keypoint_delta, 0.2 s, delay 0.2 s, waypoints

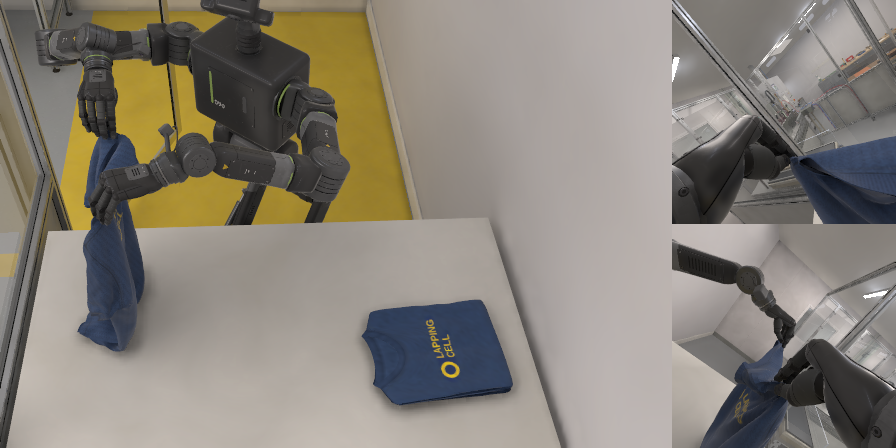R -413 1115 1185, 10 82 -56, 17 -57 -80, 1, tips 13 38 125, 21 52 126, 4 55 126, -11 44 120, -28 49 109. L -385 1114 958, -52 81 -25, 73 58 35, 0, tips 13 -47 123, 22 -50 126, 5 -50 125, -13 -47 122, -28 -49 109. Base. Camera 2465, 6 76 65, 100 -8 0

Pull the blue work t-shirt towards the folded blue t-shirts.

R535543502502499499501504506t506537481i497478490m501491495r500499499l500501500 L535543502501502503501502503t506472483i496521490m500508496r500500500l500500500 B500500500
